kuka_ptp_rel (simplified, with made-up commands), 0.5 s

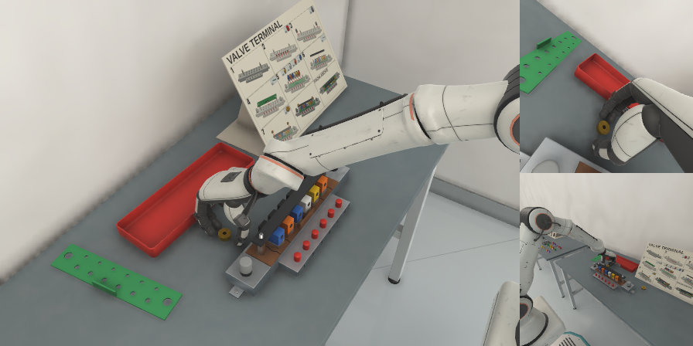R joints -6 29 100 -25 18 23, 743 68 841, 0 0 -100, 100 -7 0, 46, tips 22 31 176, 34 98 178, 9 98 178, -14 57 90, -31 57 81. Torso joints 449. Base. Camera 310 626 1695, 37 -62 -69, -86 -51 -1

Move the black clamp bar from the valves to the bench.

PTP_REL {A1 -0.03, A2 -3.44, A3 -1.23, A4 3.30, A5 5.13, A6 -6.13}
GRIP(31.5)
SET_thumb({thumb_x -0.2, thumb_y 7.7, thumb_z -1.1})
SET_index({index_x -0.5, index_y -2.7, index_z -0.6})
SET_middle({middle_x 0.0, middle_y -2.8, middle_z -1.1})
SET_ring({ring_x 0.2, ring_y -1.2, ring_z 0.2})
SET_little({little_x 0.5, little_y -0.5, little_z 0.5})
